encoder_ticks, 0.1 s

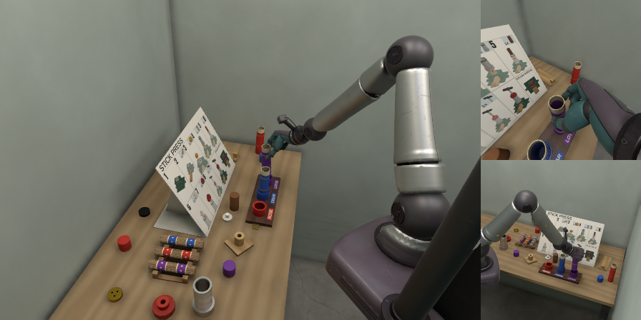R joints 24 41 22 107 -21 -11 45, 628 19 166, 22 50 -84, 91 -41 0, 19, tips 15 22 124, 15 67 125, 7 45 62, -10 42 56, -22 42 51. Torso joints 716. Base. Camera -173 602 834, 70 -41 -58, -48 -88 4
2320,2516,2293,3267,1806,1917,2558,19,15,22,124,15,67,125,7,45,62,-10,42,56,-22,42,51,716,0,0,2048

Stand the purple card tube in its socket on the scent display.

2322,2518,2295,3265,1804,1921,2558,3,15,34,122,16,57,123,7,45,62,-10,42,57,-22,42,51,716,0,0,2048
